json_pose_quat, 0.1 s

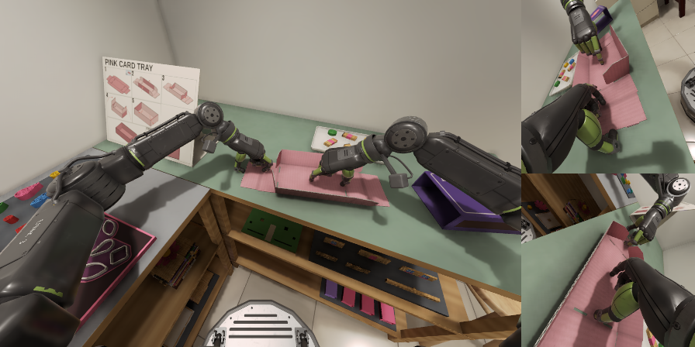R 457 -205 815, 21 -5 -98, 20 98 -1, 52, tips 13 2 124, 12 94 124, 6 44 73, -10 41 65, -21 39 59. L 511 22 802, 0 -5 -100, 2 100 -5, 35, tips 15 -12 110, 15 -81 111, 6 -44 74, -10 -40 66, -22 -39 59. Base. Head 0 45. Camera 99 0 1205, 71 0 -70, 0 -100 0
{"right": {"position": [0.457, -0.205, 0.815], "rotation": [0.106, 0.099, 0.989, -0.017], "gripper": 0.052, "thumb": [0.013, 0.002, 0.124], "index": [0.012, 0.094, 0.124], "middle": [0.006, 0.044, 0.073], "ring": [-0.010, 0.041, 0.065], "little": [-0.021, 0.039, 0.059]}, "left": {"position": [0.511, 0.022, 0.802], "rotation": [0.000, -0.009, -1.000, 0.027], "gripper": 0.035, "thumb": [0.015, -0.012, 0.110], "index": [0.015, -0.081, 0.111], "middle": [0.006, -0.044, 0.074], "ring": [-0.010, -0.040, 0.066], "little": [-0.022, -0.039, 0.059]}, "base": [0.000, 0.000, 0.000], "head": [0.000, 0.784]}

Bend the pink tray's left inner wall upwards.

{"right": {"position": [0.456, -0.207, 0.796], "rotation": [0.094, 0.098, 0.990, -0.040], "gripper": 0.053, "thumb": [0.015, 0.000, 0.124], "index": [0.015, 0.093, 0.125], "ring": [-0.010, 0.041, 0.064]}, "left": {"position": [0.511, 0.018, 0.801], "rotation": [0.001, -0.009, -1.000, 0.027], "gripper": 0.034, "thumb": [0.015, -0.013, 0.110], "ring": [-0.010, -0.040, 0.065], "little": [-0.021, -0.039, 0.059]}}
